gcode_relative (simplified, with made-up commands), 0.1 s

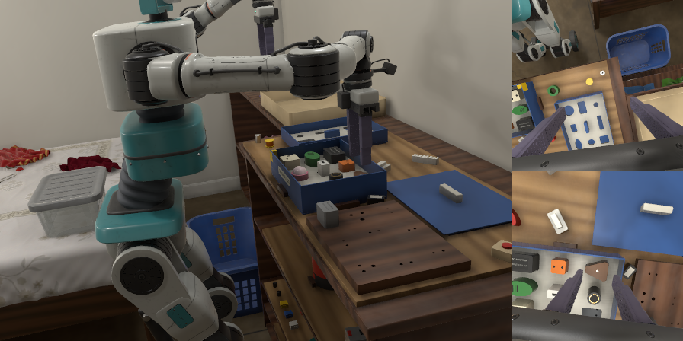R 493 -119 113, 1 0 -100, 5 -100 0, 59. L 369 392 290, 0 0 -100, 0 100 0, 128. Base. Camera 132 -1187 510, 10 93 -35, 99 -14 -10

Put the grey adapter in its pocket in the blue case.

T1 G91 G1 X-9.5 Y-11.8 Z1.1 A0.0 B-0.1 C-6.7 S47.0
